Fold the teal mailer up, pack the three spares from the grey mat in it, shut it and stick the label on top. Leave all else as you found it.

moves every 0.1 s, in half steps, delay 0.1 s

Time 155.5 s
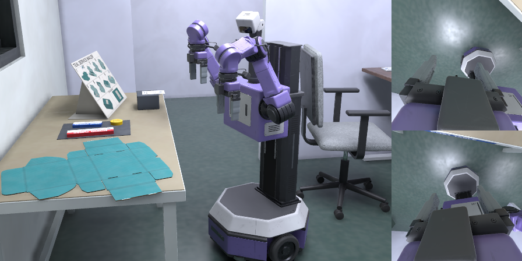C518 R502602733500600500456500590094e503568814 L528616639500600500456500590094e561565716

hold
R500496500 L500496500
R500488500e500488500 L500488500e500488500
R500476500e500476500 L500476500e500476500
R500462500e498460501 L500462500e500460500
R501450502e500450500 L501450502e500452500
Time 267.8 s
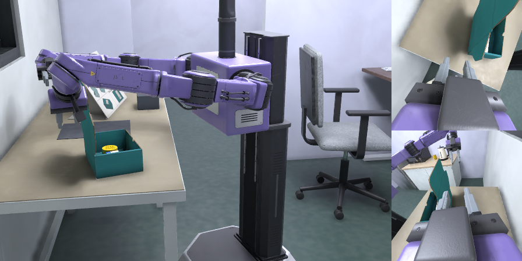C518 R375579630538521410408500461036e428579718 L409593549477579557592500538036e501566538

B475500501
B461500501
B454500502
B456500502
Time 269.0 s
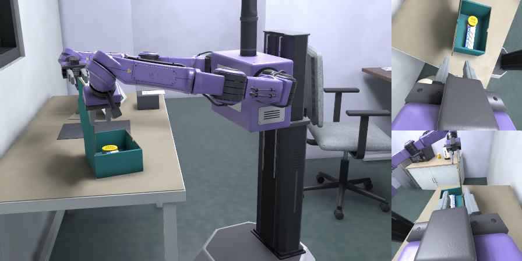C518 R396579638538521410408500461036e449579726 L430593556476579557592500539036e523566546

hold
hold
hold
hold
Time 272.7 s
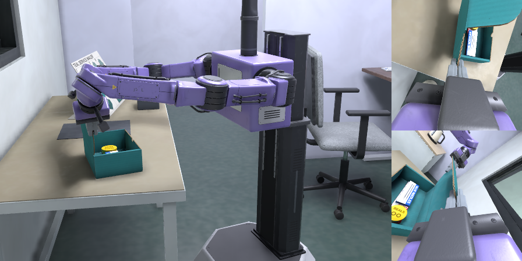C518 R406588623518508402461409486006e452594738 L421605566483578560593493536005e510574557

R500532500468500581500
R500528500471500572500
R497524500477500560500e511552482
R497520500484500542524
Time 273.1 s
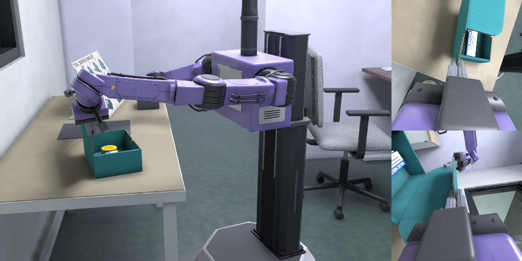C518 R406592623516496401514401506006e455606736 L421605566483578560593493536005e509574559

R500506500499500506500 L502502499
R504492502513500468500 L503500500498498501500
R506478505526500435500
R508472507535500416500 L506500501498500504500
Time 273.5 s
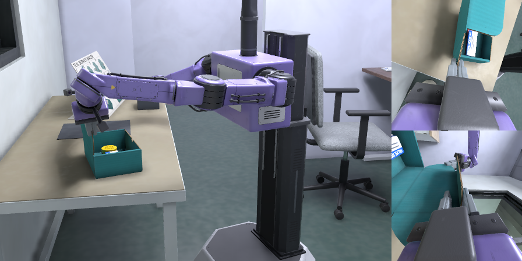C518 R406593623517496401520402508031e455607736 L421605566483578560593493536005e509574558

R503470518537500410500 L507500502496500505500
R498470531537500410500 L510500503496500508500
R488466561535500416500e500442530 L510500503496500508500
R476464581537500422496e503446528 L508500504498500507500
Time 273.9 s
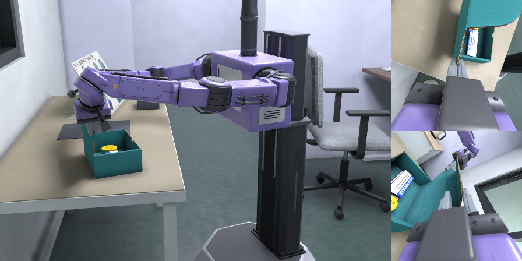C518 R407588626518508402465408486030e454594742 L422605566479579558593497537005e515575551

R460458563556506428500
R448456524578510431500 L501500502500502503500
R455458476598518434500
R470466447607528440500
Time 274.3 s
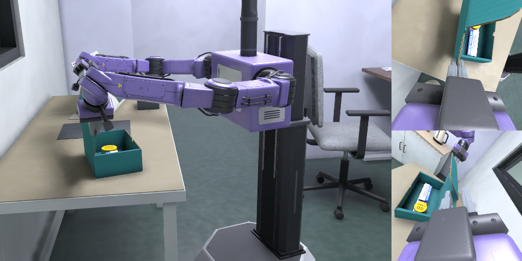C518 R401582636522525406433434467026e452584740 L423605567478579557593500537005e516575550

R495478434609538448500
R513488428605544456500
R525494426578536471500
R530498423545522486516
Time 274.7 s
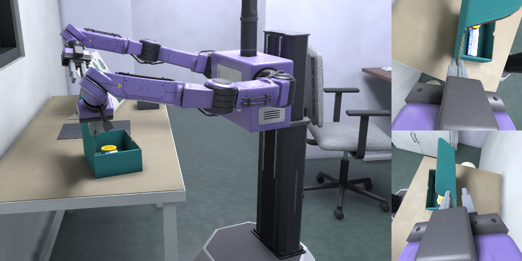C518 R399578625524572434409492458026e452560705 L423605566478579557593500536005e516575550

R528512441
R524528469504502499516
R518540494
R515548504500500500508e483520548
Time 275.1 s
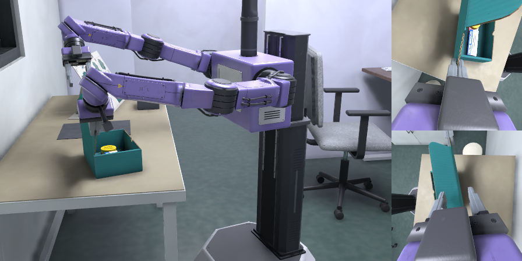C518 R403579616522579443407500464054e453558699 L423605566478579558593500536005e516575550

R514556505
R511562504
R507564502
R504566502
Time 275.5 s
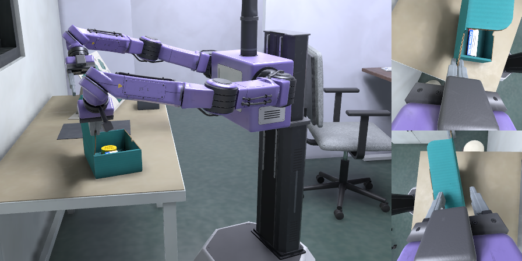C518 R405588617522579443407500464062e451562707 L423605566478579558593500536005e516575550

R496562498
R489558496500498500488
R486540495
R489522496
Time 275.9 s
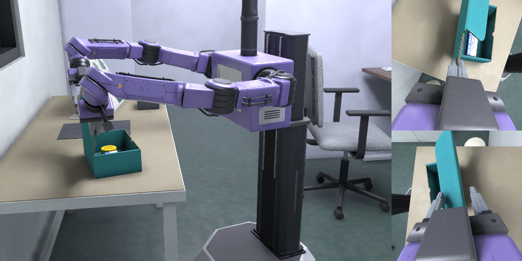C518 R405599617523579443407501464050e450566708 L423605566477579558593500536005e516575550

hold
R497502500500500503463
hold
hold
